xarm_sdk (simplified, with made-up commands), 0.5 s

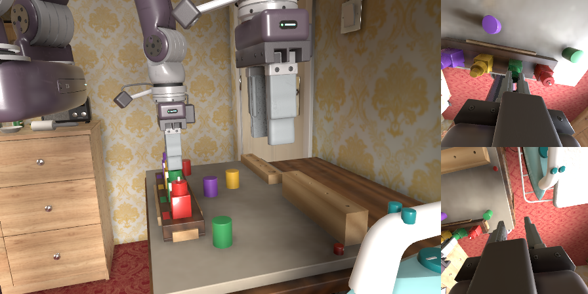R 406 -323 229, 2 -1 -100, 0 -100 1, 42. L 316 -42 127, 0 0 -100, -1 -100 0, 14. Base. Camera 262 -658 291, 23 95 -22, 97 -25 -4
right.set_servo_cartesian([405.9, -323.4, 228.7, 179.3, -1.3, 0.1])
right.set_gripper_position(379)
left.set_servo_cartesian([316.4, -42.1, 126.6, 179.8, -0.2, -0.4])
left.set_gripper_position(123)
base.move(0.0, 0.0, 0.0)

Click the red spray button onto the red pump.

right.set_servo_cartesian([408.4, -322.9, 226.6, 179.4, -1.3, 0.6])
right.set_gripper_position(243)
left.set_servo_cartesian([316.6, -41.5, 128.8, 179.8, -0.1, -0.4])
left.set_gripper_position(241)
